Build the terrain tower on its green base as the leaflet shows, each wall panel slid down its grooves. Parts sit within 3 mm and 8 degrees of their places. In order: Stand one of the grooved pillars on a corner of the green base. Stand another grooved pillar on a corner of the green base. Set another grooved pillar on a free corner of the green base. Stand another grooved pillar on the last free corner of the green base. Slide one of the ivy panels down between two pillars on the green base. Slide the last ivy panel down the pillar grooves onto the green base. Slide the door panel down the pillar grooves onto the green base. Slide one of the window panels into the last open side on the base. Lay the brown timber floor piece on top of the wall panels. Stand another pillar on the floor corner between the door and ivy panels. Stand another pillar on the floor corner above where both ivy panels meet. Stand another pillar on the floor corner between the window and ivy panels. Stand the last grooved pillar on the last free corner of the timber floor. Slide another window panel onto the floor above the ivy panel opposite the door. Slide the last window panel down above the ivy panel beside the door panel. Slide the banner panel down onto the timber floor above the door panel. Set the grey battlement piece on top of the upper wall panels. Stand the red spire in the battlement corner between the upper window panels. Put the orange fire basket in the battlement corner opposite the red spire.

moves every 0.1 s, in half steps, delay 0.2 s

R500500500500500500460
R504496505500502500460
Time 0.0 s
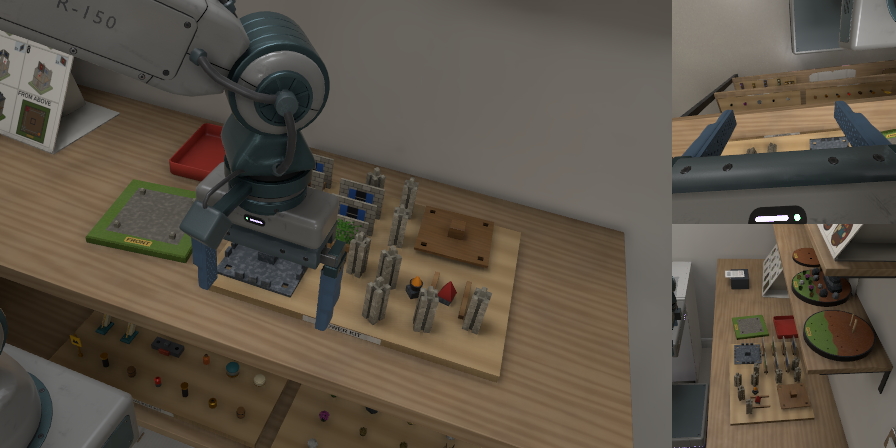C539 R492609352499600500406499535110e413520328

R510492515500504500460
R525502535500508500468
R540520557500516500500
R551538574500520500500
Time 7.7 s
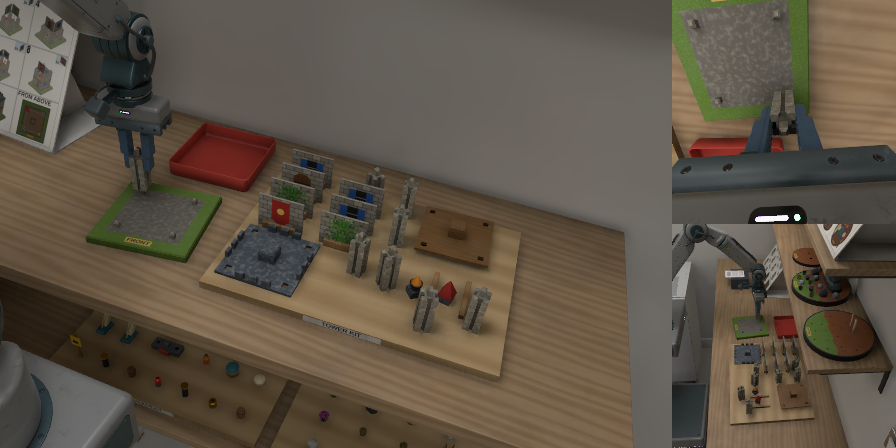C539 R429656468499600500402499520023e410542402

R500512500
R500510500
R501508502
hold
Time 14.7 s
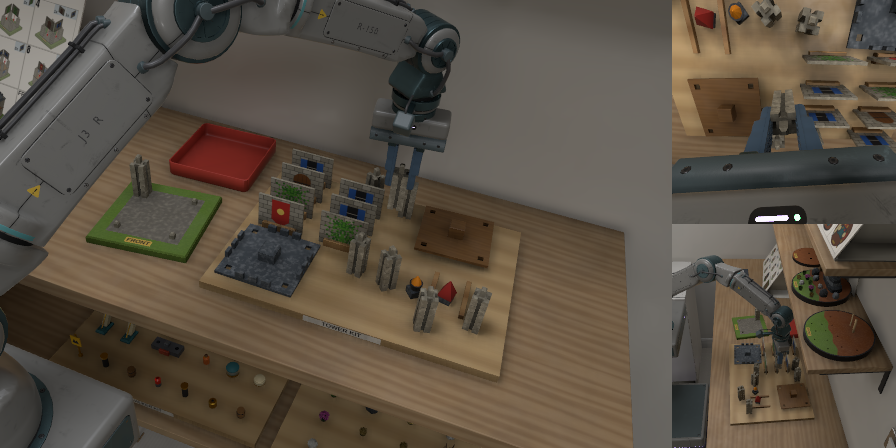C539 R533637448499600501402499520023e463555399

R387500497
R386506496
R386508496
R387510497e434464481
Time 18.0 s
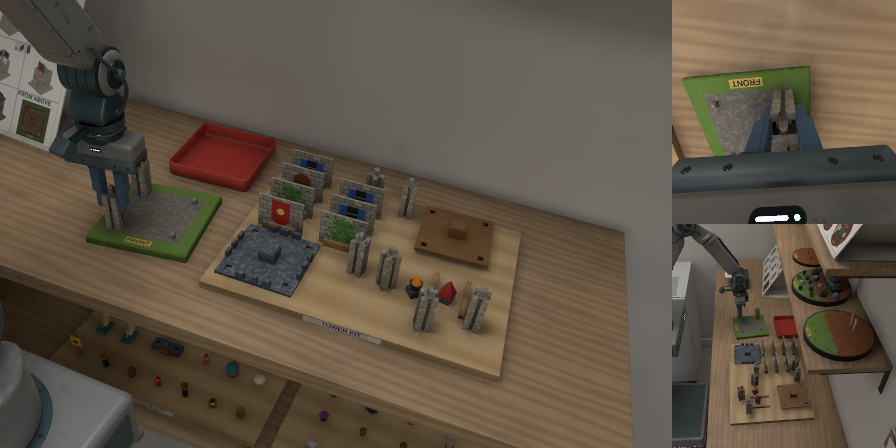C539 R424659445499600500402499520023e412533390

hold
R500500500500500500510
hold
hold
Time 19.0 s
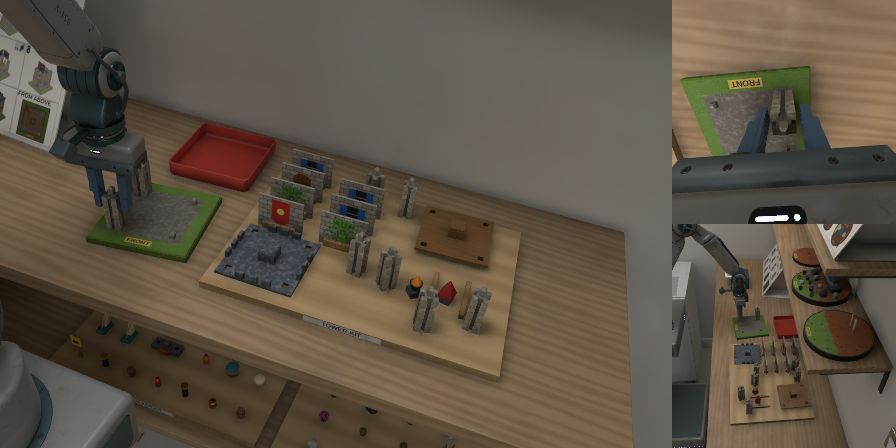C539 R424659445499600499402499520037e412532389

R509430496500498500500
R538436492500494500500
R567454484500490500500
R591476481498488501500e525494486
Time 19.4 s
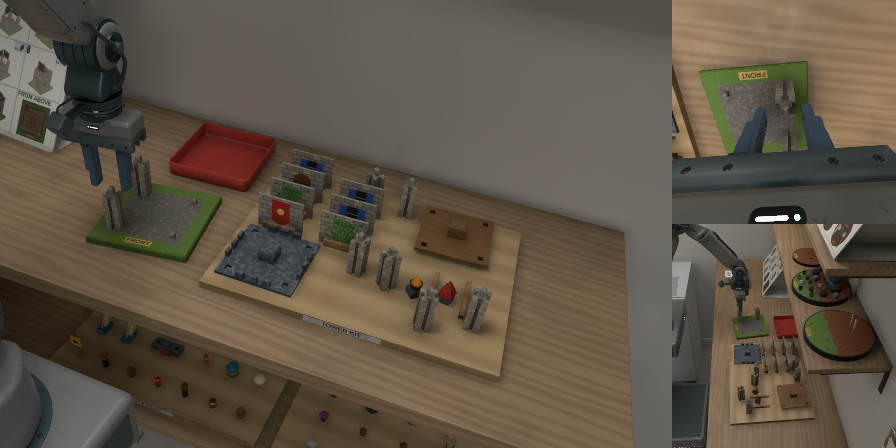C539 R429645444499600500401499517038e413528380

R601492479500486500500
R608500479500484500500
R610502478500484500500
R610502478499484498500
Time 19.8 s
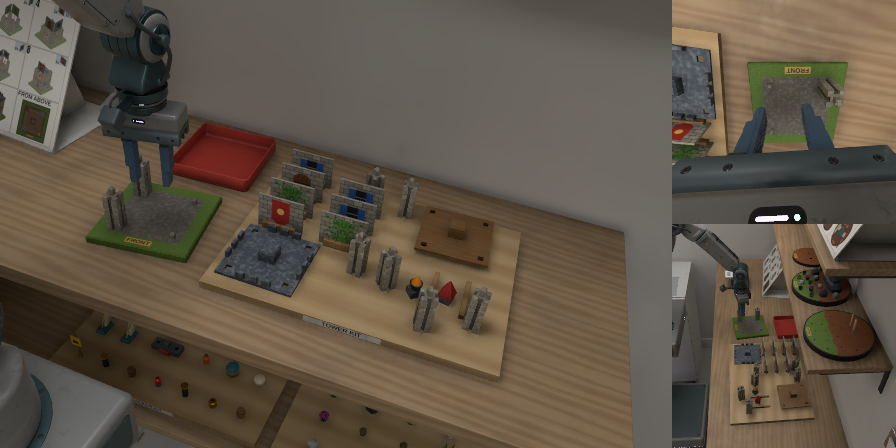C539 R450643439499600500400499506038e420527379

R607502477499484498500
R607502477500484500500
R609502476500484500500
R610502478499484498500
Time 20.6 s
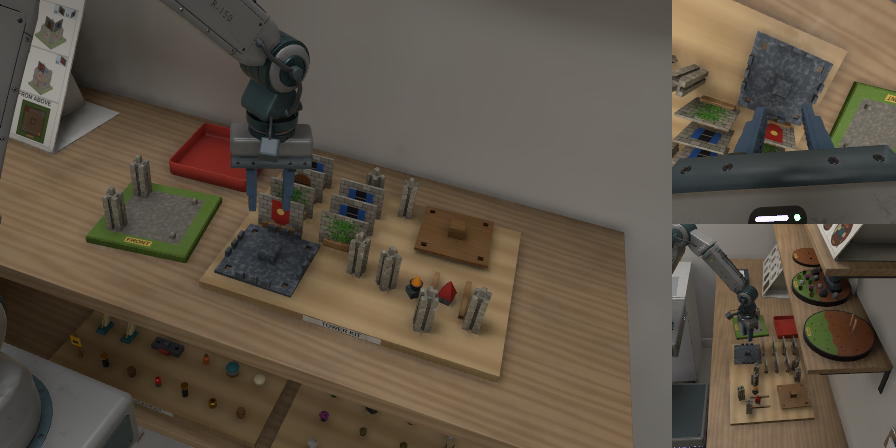C539 R493644430499600500401499485038e440533384

R608502479501484497500
R607502477501484497500
R605502478500484500500e558536511
R600512480500486500500
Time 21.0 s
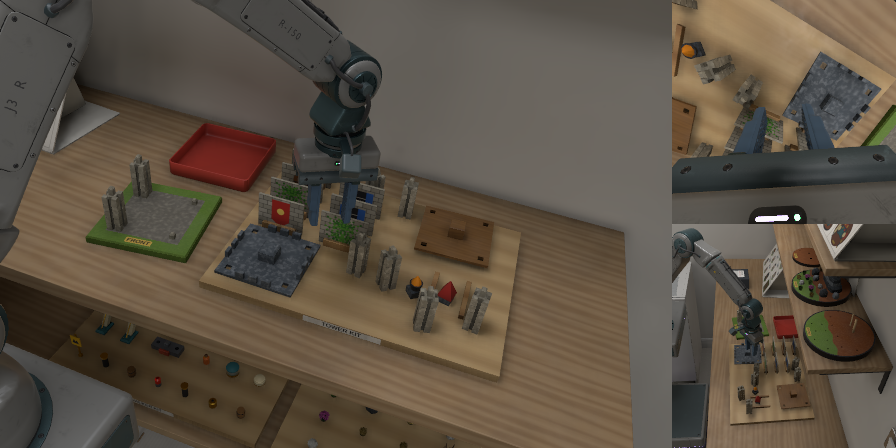C539 R515644426499600500404499473038e453538385

R590522484499488498500
R559528487499492498500
R528528493500496500500
R506518500
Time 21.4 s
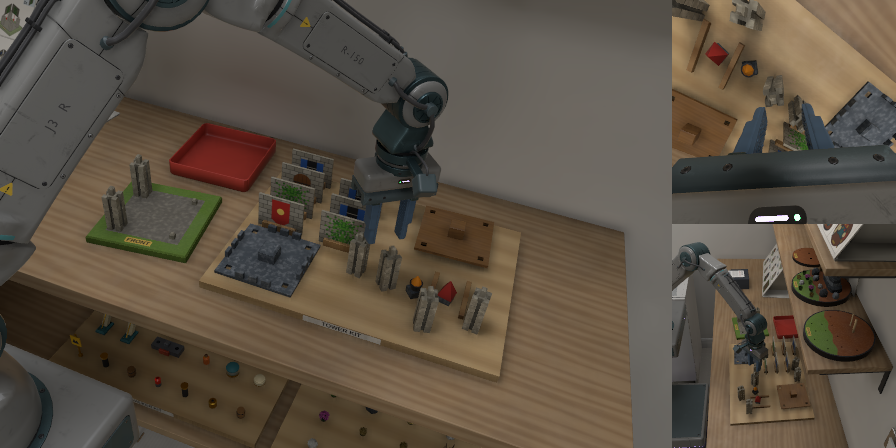C539 R533648422499600500406499465038e465547387

hold
R500500500
hold
R500502500
R500508500
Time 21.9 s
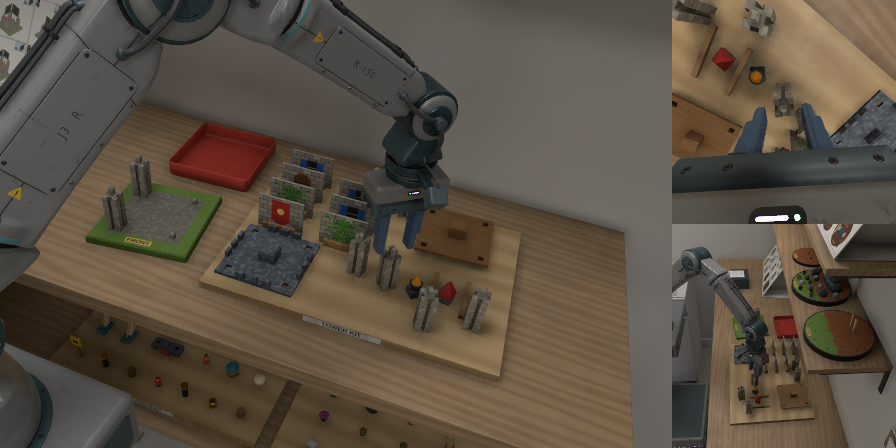C539 R534650422499600500407499464038e466548388

R500518500500498500500
R500528500
R499534498
R499528498
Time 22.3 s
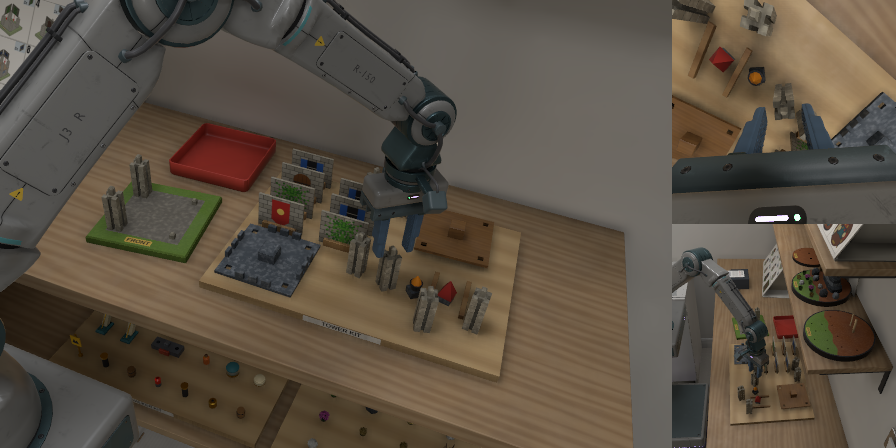C539 R534654422499600500407499464038e467549388

R500520500
R500516500
R500512500
R500506500
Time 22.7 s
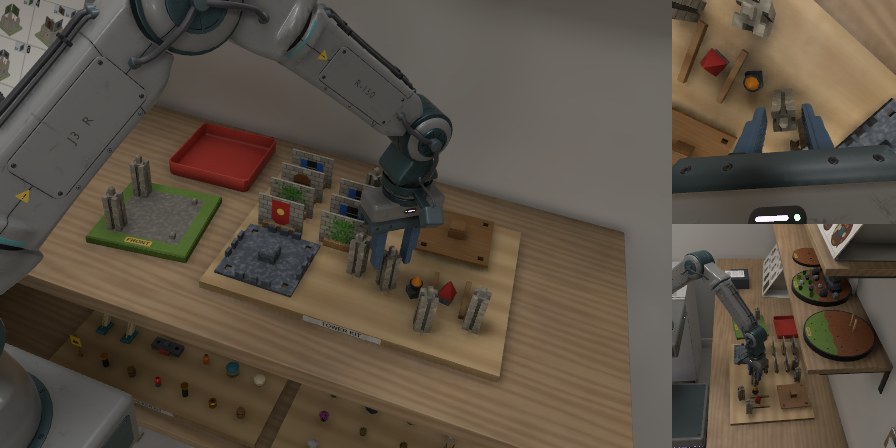C539 R534659422499600500407499464038e469551389

hold
hold
R500500500502500499462
hold
R500498500500500500500
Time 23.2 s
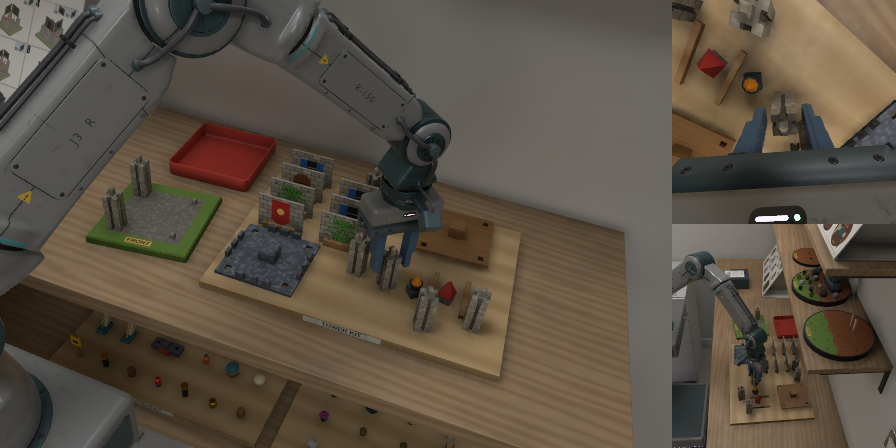C539 R534660422499600501407499464030e469551389

hold
hold
hold
hold
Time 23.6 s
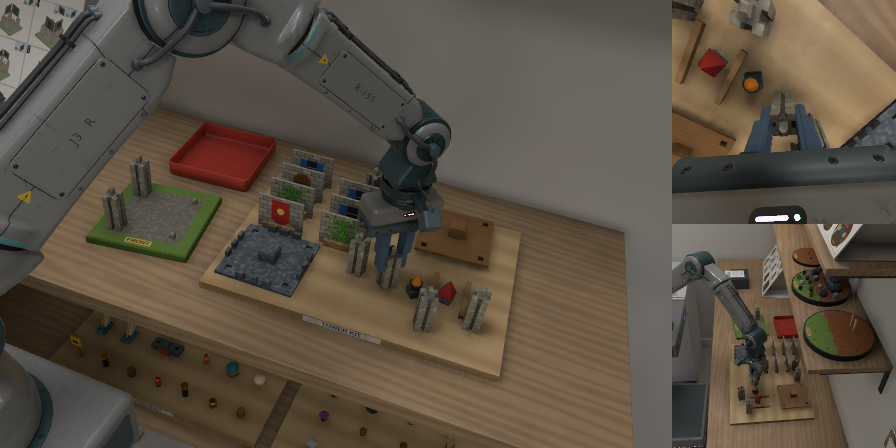C539 R534660422499600501407499464023e469551389

R500494500
R500484500
R499458498
R499432498
R499408498
R494402502500502500500
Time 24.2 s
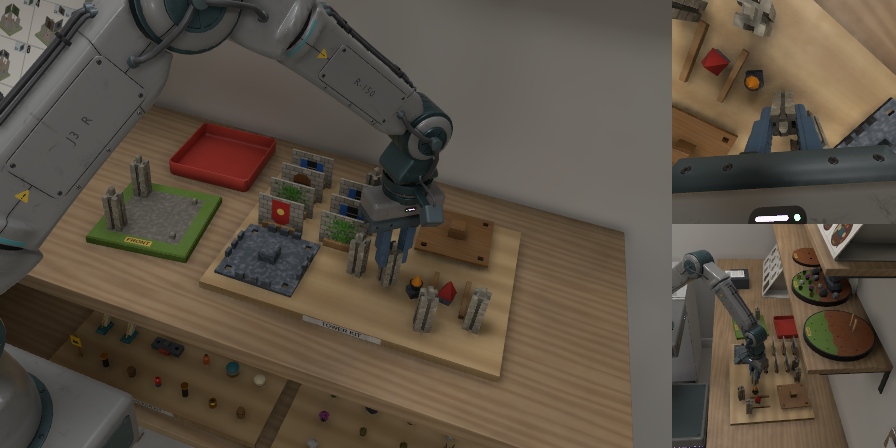C539 R534652422499600501407499464023e466548387

R477418511500506500500
R453442523500510500500
R427472538500514500500
R407494548498518501500e441476513
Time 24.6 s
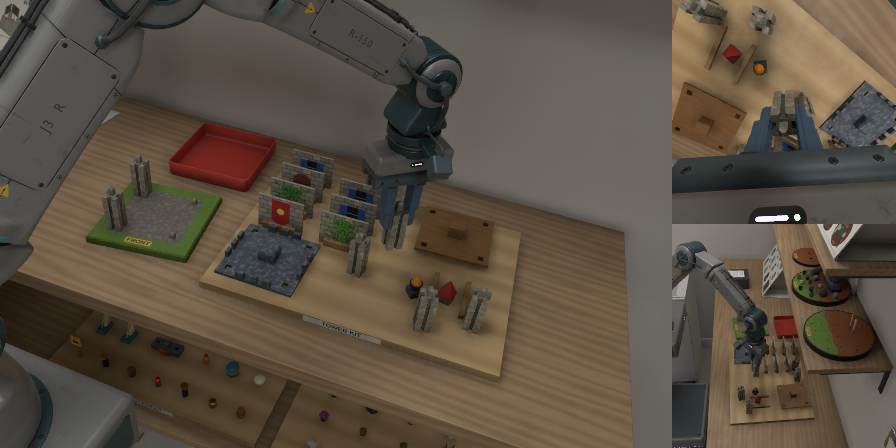C539 R529635424499600501406500467023e459541384

R398508553498518501500e440480517
R398512553500520500500e443484514
R400512551500520500500e446486511
R399512549501520502500e451488511
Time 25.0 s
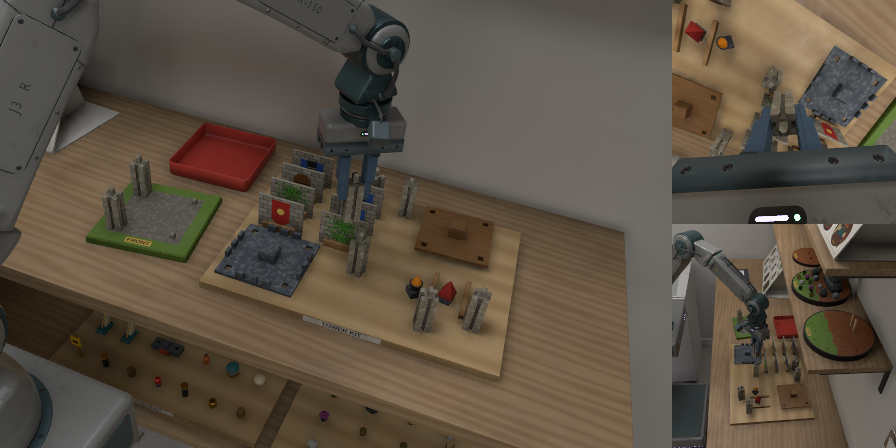C539 R509635434500600500402500480023e447536386

R400512551501520502500e451492511
R400512551500520500500
R400510551500518500500
R398510551500518500500
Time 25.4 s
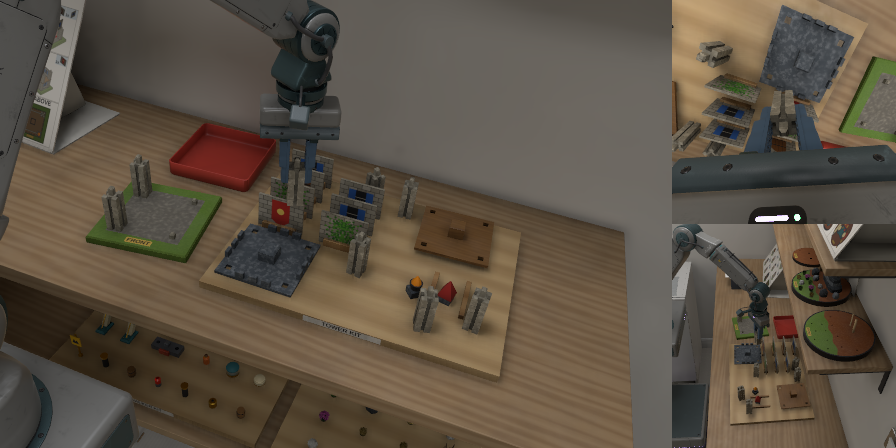C539 R491637444499600500400499493023e436535389

R400512551501520502500
R400514551501520502500
R402518552500520500500
R407528548500518500500
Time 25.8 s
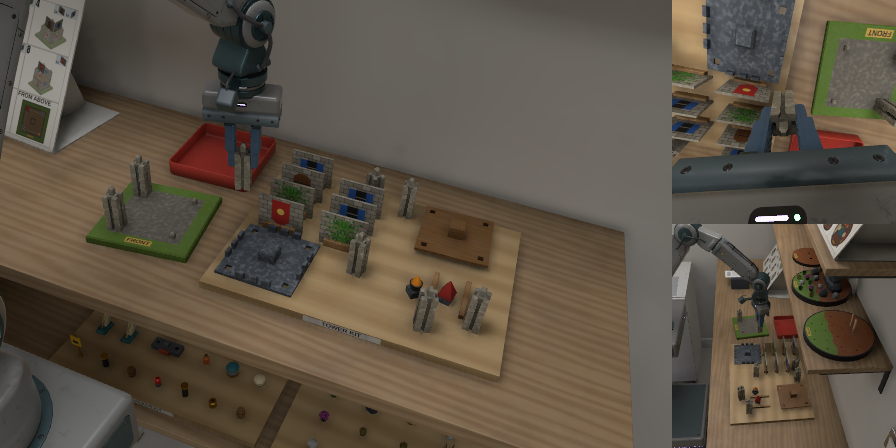C539 R470640454499600500400499507023e427535392

R432548535500512500500
R462562519501508502500
R486558508
R496542501
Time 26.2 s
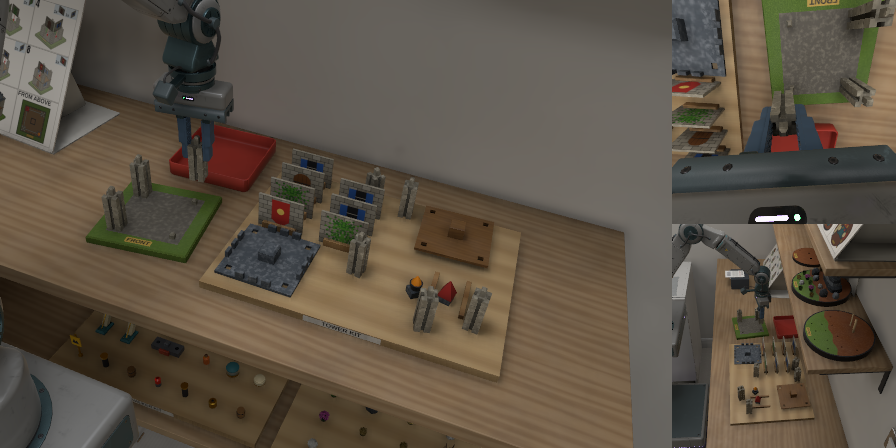C539 R453647463500600499402500518023e421539399

R500522500
R500508500
hold
hold
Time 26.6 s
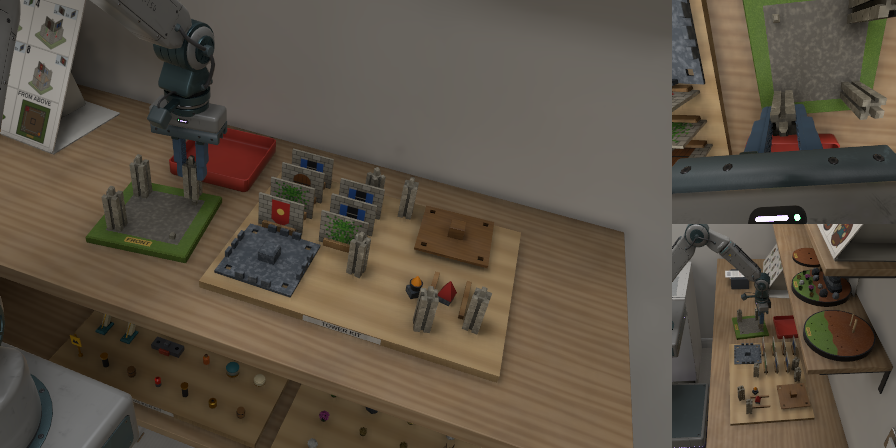C539 R452655463499600500402499519023e422541402

R500500500
R500506500
R500510500501498497500
R501512502
R500512500
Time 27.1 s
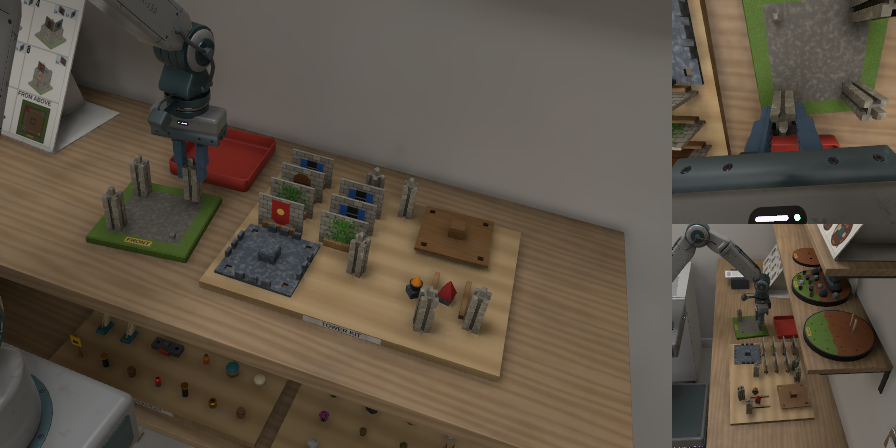C539 R452656463499600500402499519023e422542402

R502512499
R502512499
R500510500
R500508500
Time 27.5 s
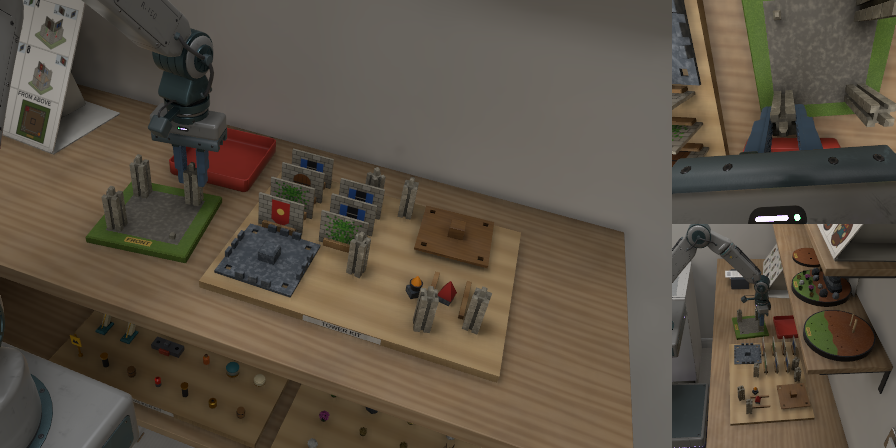C539 R452659464500600500402500519023e422543403

hold
hold
R500502500500500500510
hold
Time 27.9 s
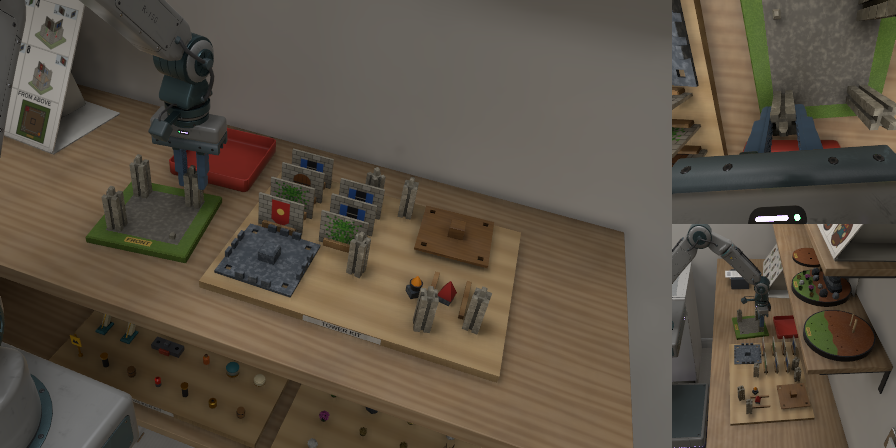C539 R452660464500600500402500519023e422543404

hold
R500500500
hold
hold
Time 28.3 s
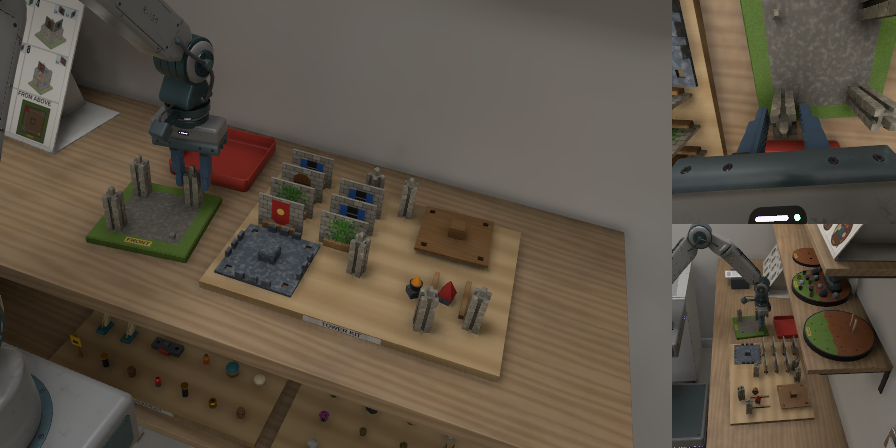C539 R452660464500600500402500519033e422543404

hold
R500484500500500500505
R500468500
R501444497
R509430494500502500500
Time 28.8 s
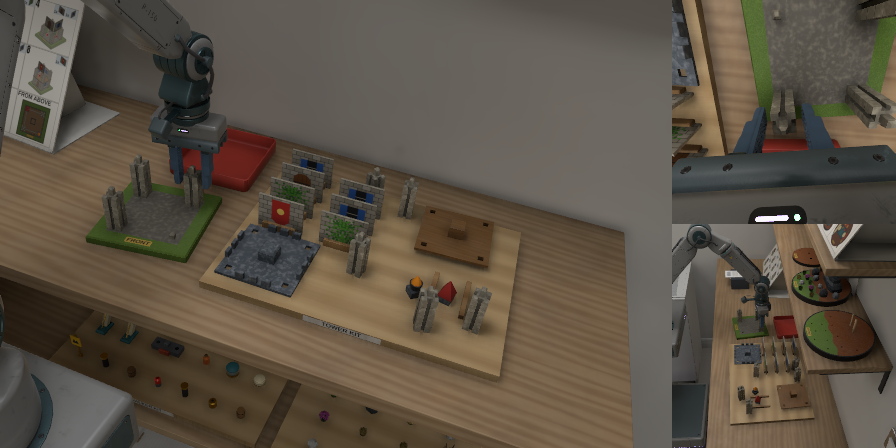C539 R452657464500600500402500518038e422542402

R535434484500504500500e503474469
R563454469500508500500e516482474
R584478458500510500500e529490482
R595492452498512501500e538496487
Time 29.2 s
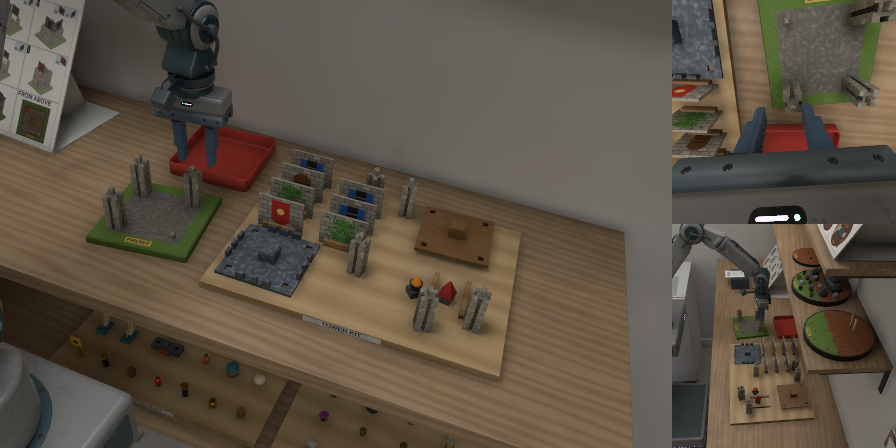C539 R459644460500600500402500521038e423537396

R600500449498512501500e543502494
R601502451500512500500e543504496
R601502451500514500500e544506498
R601502451500514500500e545508499
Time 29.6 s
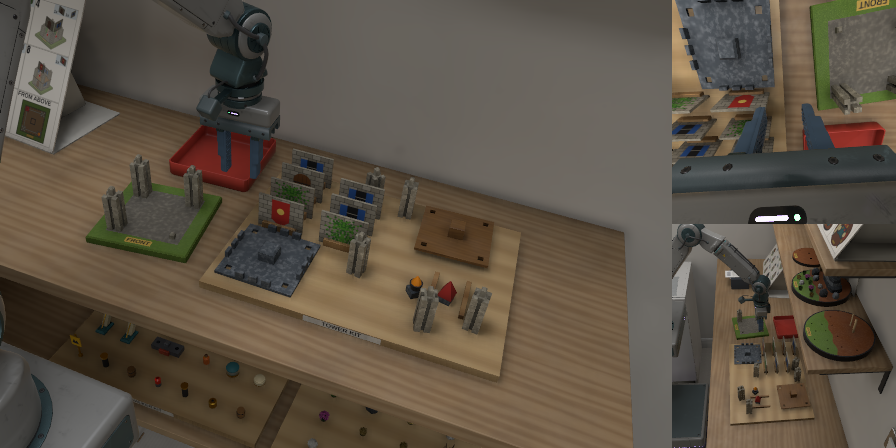C539 R482644449499600500405499531038e431536394

R599504450500512500500
R599504450500512500500
R599502450500512500500
R599504450500512500500
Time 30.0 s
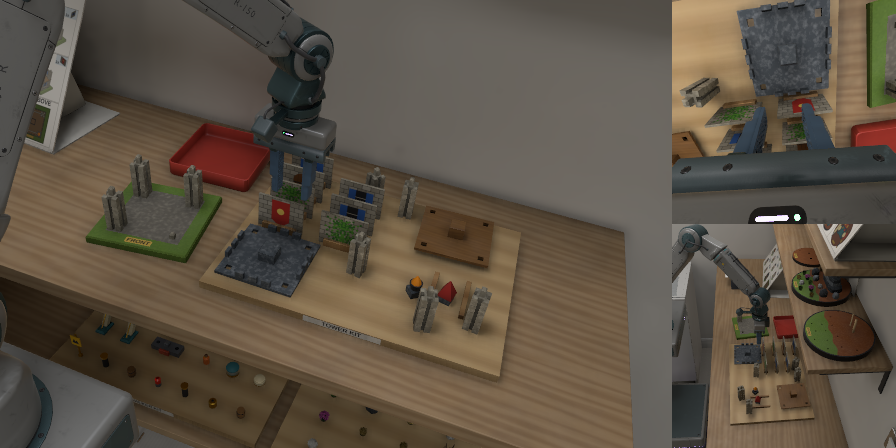C539 R500644440499600500408499538038e441539393

R594512454500512500500
R583522459500512500500
R556530473
R527528487
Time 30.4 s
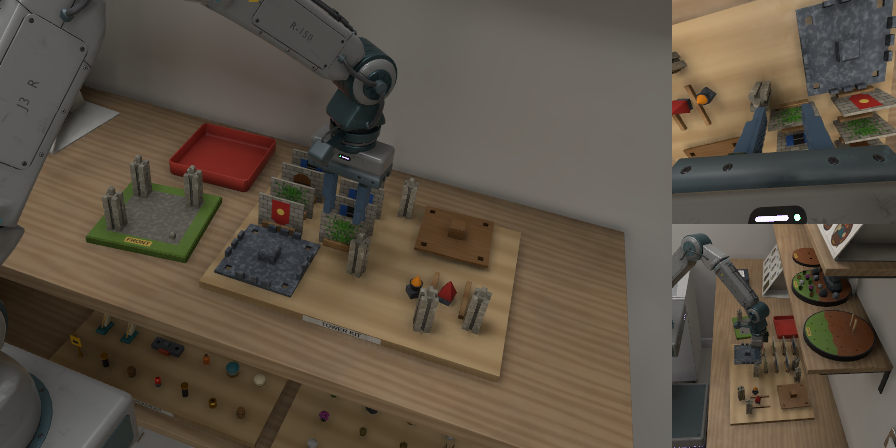C539 R519647430498600500411498546038e453543393

R507518497
hold
hold
hold
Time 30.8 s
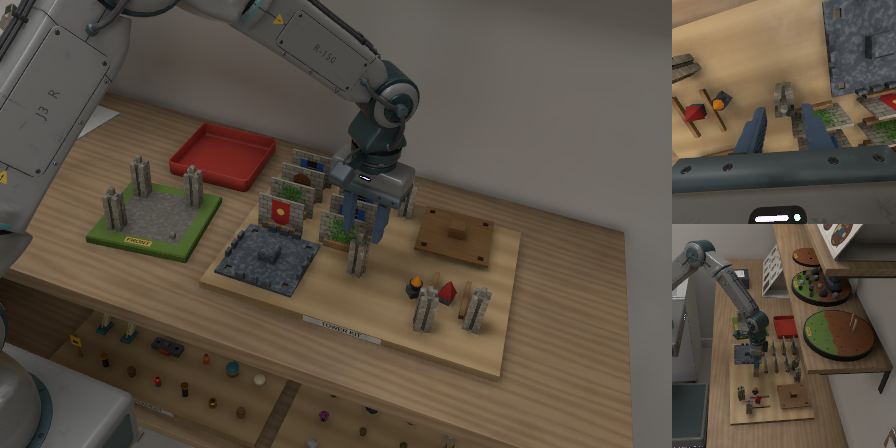C539 R523651428499600500412499547038e456546394

hold
R500512500
R500526500499502498500
R500536500
R498534501500500500500
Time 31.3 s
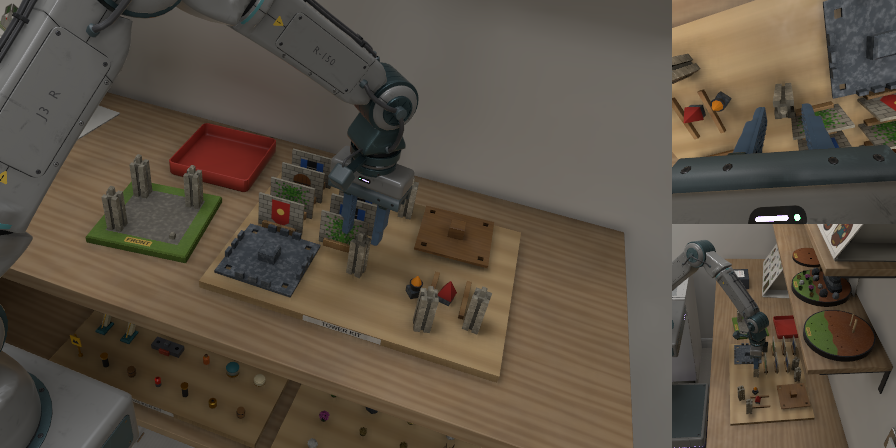C539 R523653428499600500412499548038e457547395

R500528500
R500520500
hold
hold
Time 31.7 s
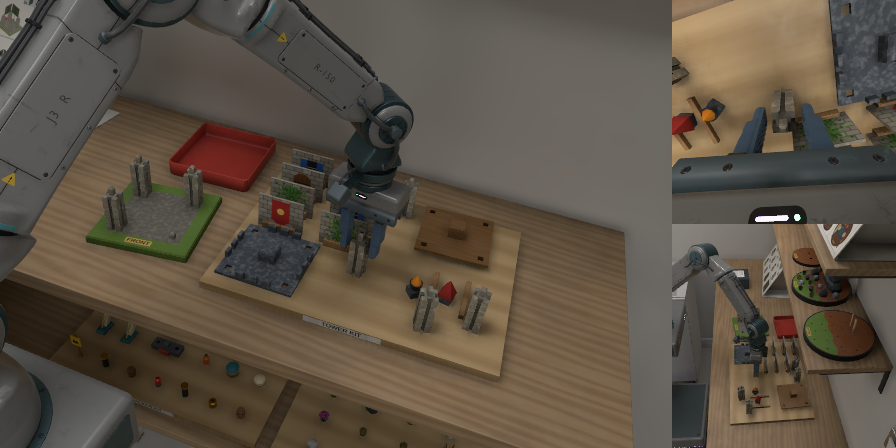C539 R523660429499600500412499548038e459549396

hold
R500500500500500500462
hold
hold
hold
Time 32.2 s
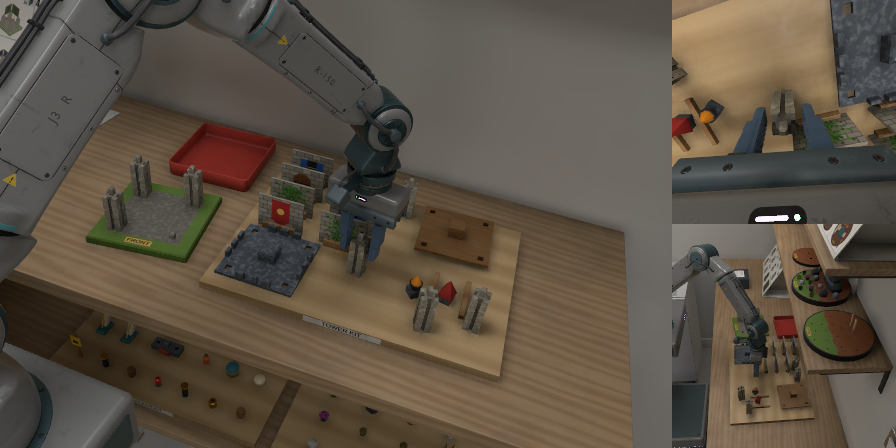C539 R523660428499600500412499548023e459549396

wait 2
R499492498
R496480500
R480464504500498500500
R454452508500494500500
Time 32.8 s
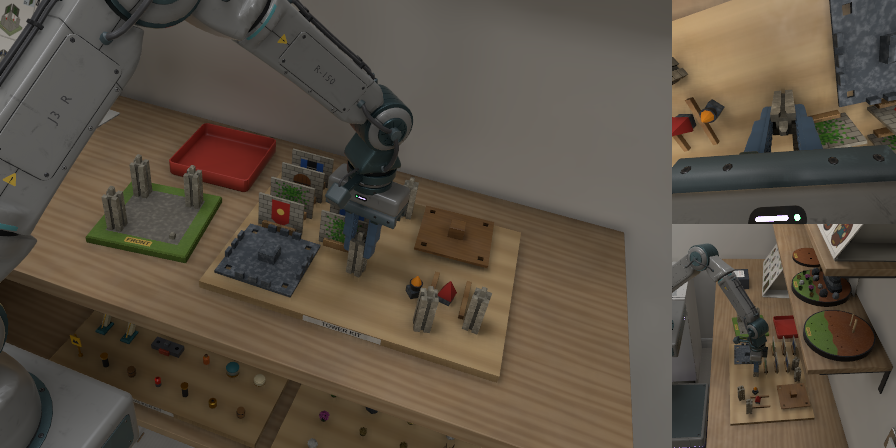C539 R522657428499600500412499548023e458548396

R425454511500492500500e438458484
R405466514500490500500
R394482516498488501500
R393492517498486501500
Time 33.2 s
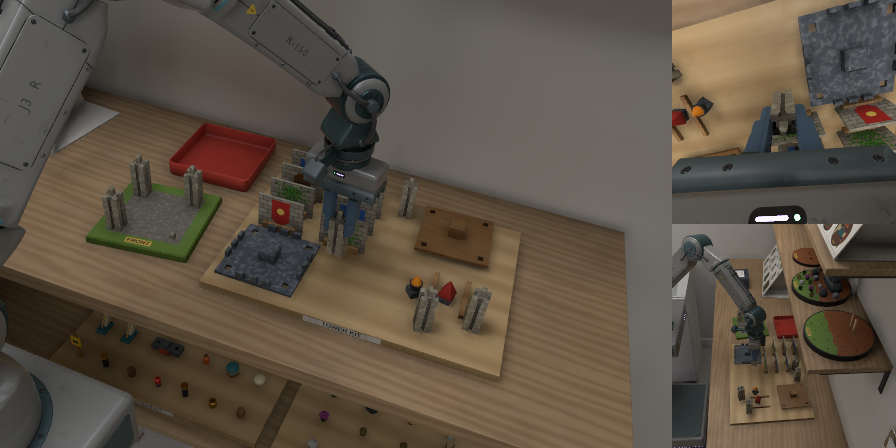C539 R508649431500600500410499543023e447540392

R393496517500488500500
R393498517500488500500
R393498517501488502500
R393498517501488502500
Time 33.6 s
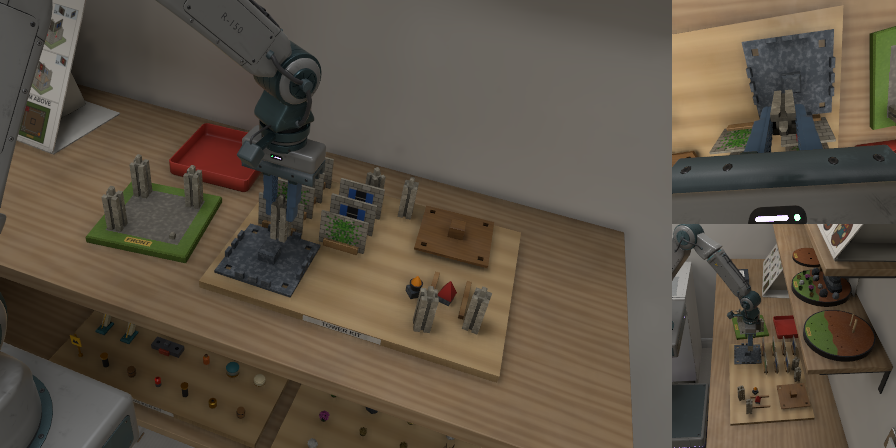C539 R483648434500600500406500533023e435534388

R393500517501488502500
R393502517500486500500
R396510515500488500500
R403522515500488500500
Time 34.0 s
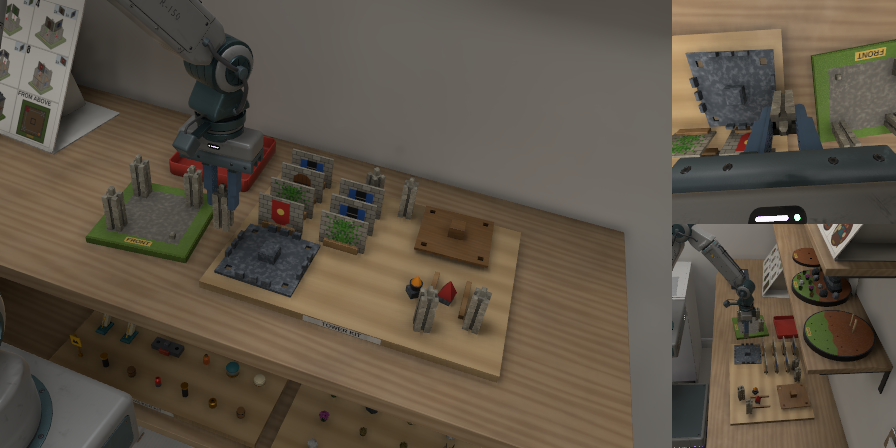C539 R461648438500600500403500524023e425530384

R427528512
R460530507498496501500
R486524501501498502500
R496512500501498502500
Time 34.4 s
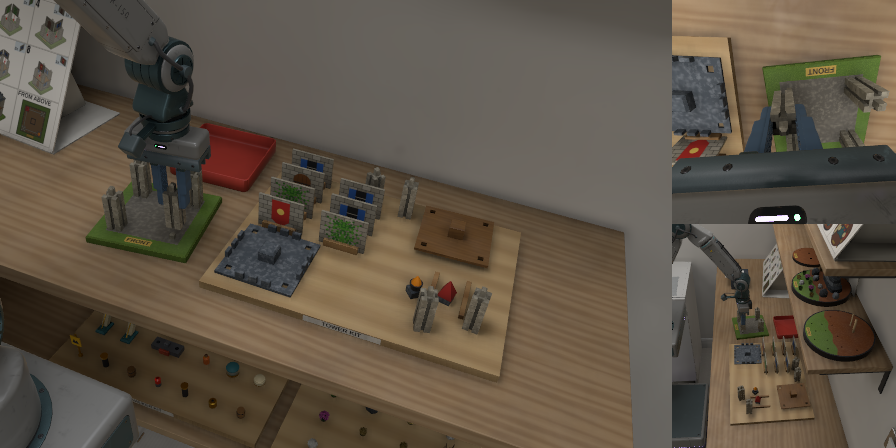C539 R448653440500600499402500520023e420531386

R500502500
hold
hold
hold
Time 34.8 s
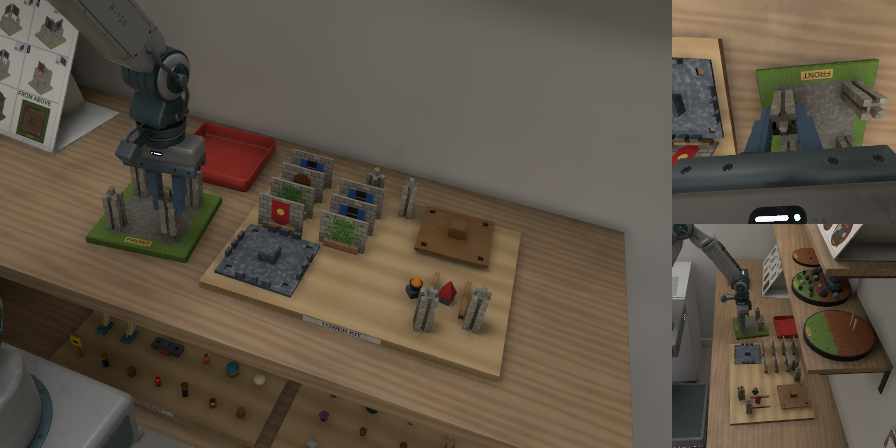C539 R447655440499600500402499519023e421531387

R500500500
R500504500
R500508500
R500512500
R500512500
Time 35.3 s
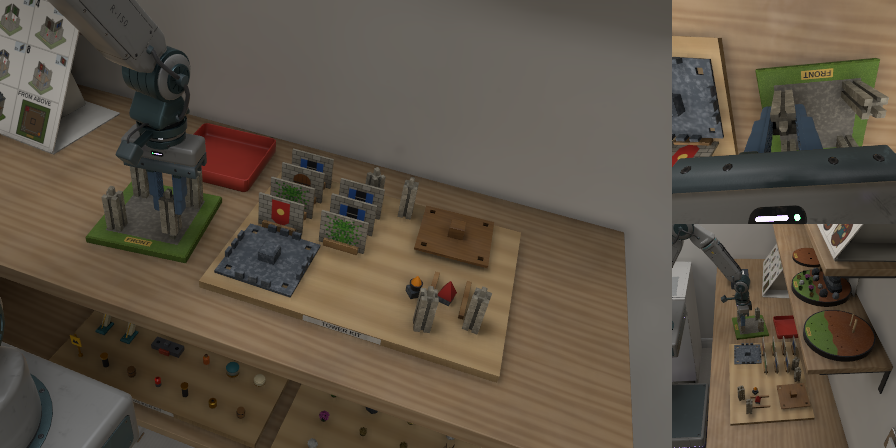C539 R448655440499600500402499519023e421531387

R500512500
R500512500
R500510500e494504511
R500508500
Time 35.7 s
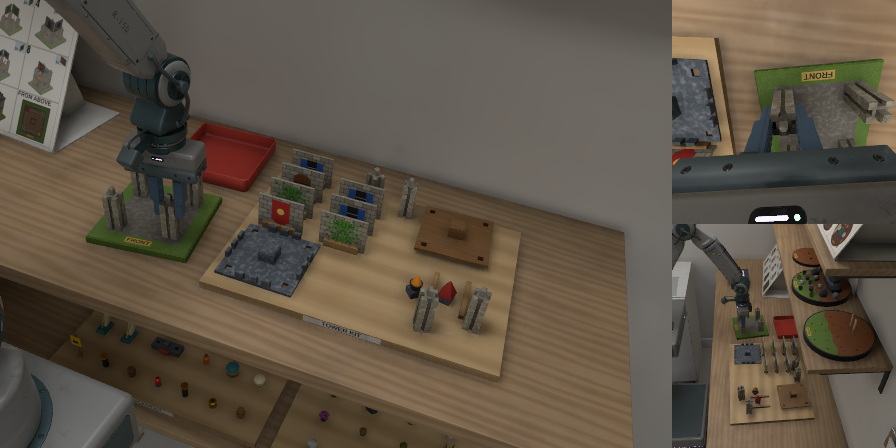C539 R447658440499600500402499519023e421532389

R500506500
hold
hold
R500502500500500500510
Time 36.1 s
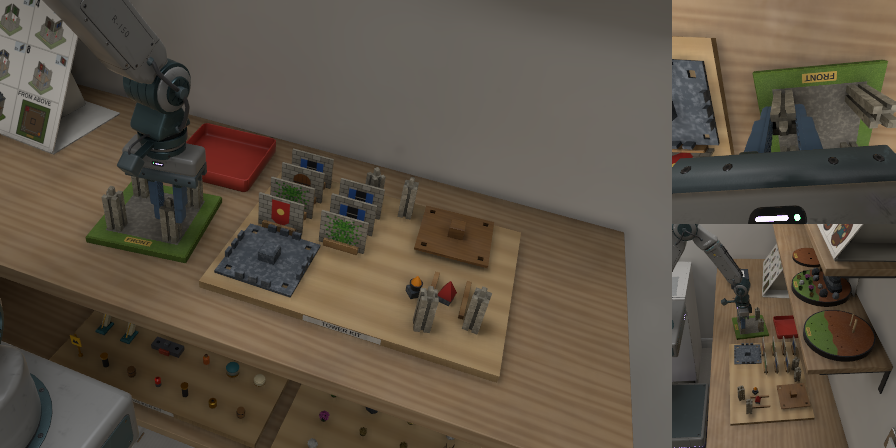C539 R447659440499600500402499519023e420533391

hold
hold
hold
hold
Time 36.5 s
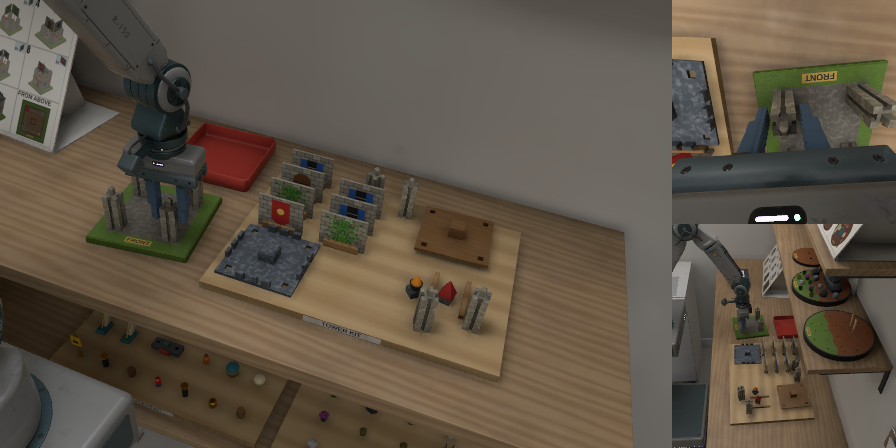C539 R447660440499600500402499520033e420533391

hold
R500484500
R502466499
R502444499500502500500
R504432500500506500500
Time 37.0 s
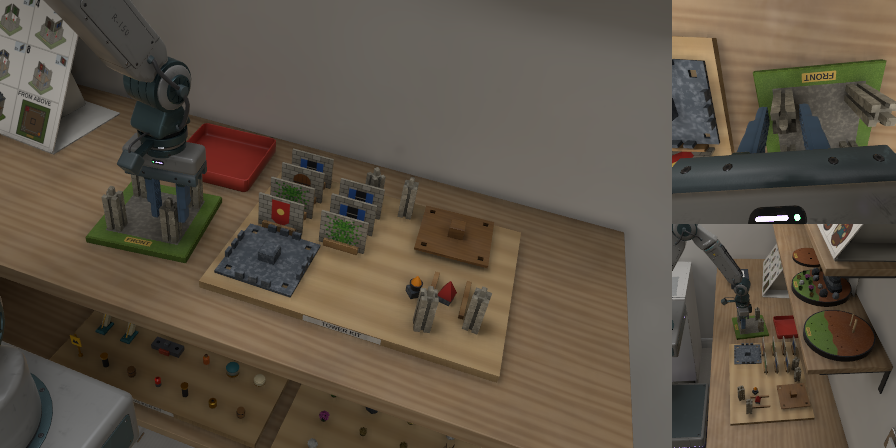C539 R448657440499600500402499519033e420532388

R514442507500514500500
R524464512500524500500
R533482517500532500500
R536490516500538500500
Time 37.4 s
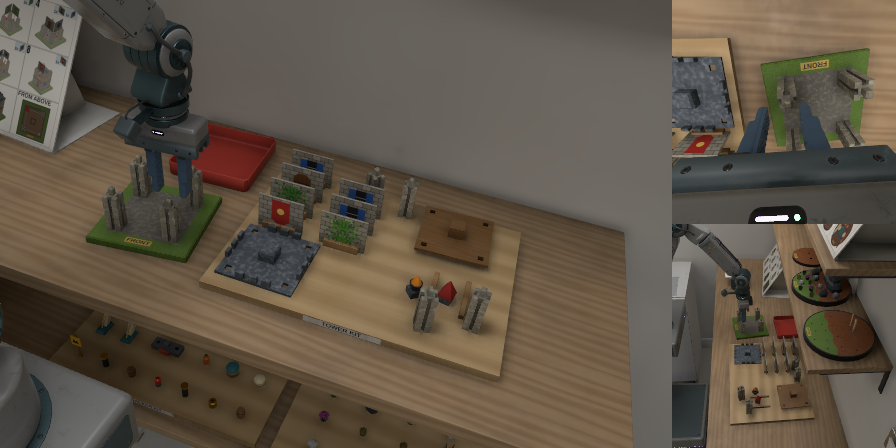C539 R450645441499600500404499529033e419528382

R536496516500540500500
R537498518500538500500
R538502519500538500500
R537504518500538500500
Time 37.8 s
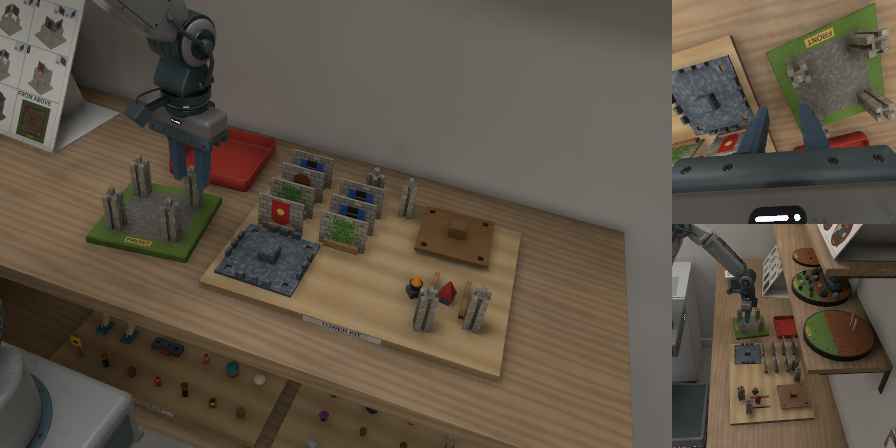C539 R458644445499600500416499554033e420531386

R539504517500538500500
R537504518500538500500
R537504518500538500500
R537504518500538500500
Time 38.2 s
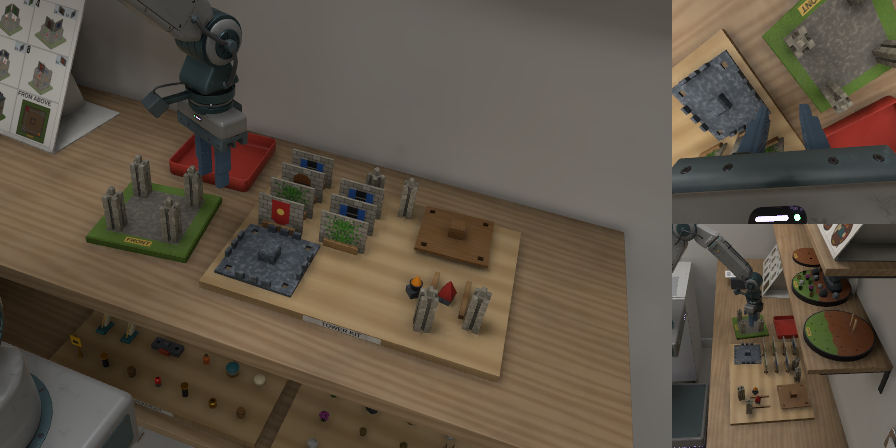C539 R466645449499600500434499575033e422534392

R537502518500538500500
R537504518500538500500
R537504518500538500500
R537504518500538500500
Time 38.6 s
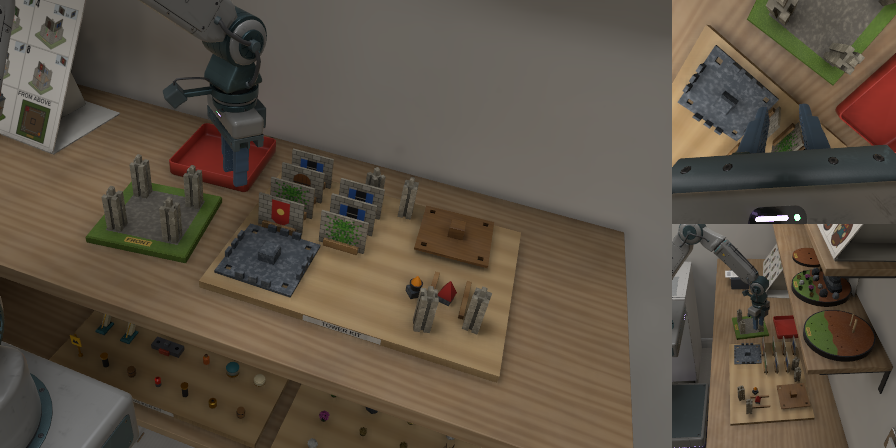C539 R473645452499600500457500590033e424538398

R537504518502538499500
R537504518502538499500
R537504518500538500500e505528530
R537504518500538500500
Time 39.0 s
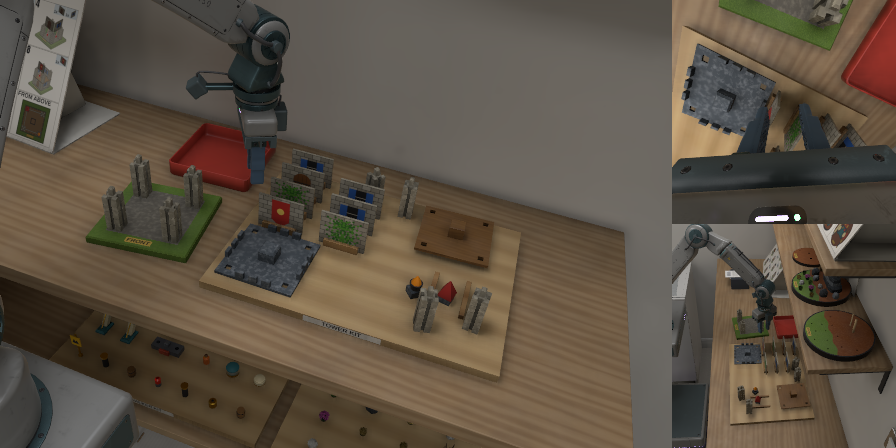C539 R482646457499600500488500599033e427543403

R535506518500538500500
R537506518500538500500
R534510516500538500500
R532512515499534498500
